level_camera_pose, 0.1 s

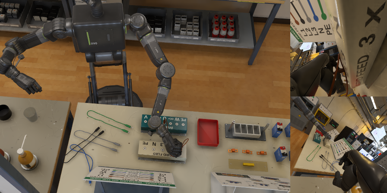R -571 1464 941, 37 91 -21, 79 -42 -45, 10, tips 17 29 106, 17 65 108, 7 43 74, -10 40 66, -21 39 60. L 224 1646 676, 90 41 -12, 12 4 99, 0, tips 16 -36 105, 19 -57 108, 6 -45 62, -10 -43 56, -22 -42 51. Base. Camera 1716, 1 85 53, 100 -1 0
R357866485537591479579458455010t500500500i500500500m500500500r500500500l500500500 L556911419590541488512504599000t500500500i500500500m500500500r500500500l500500500 B500500500

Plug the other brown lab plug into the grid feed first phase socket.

L556914420590541488512503599000t504485492i502516490m500501501r500501500
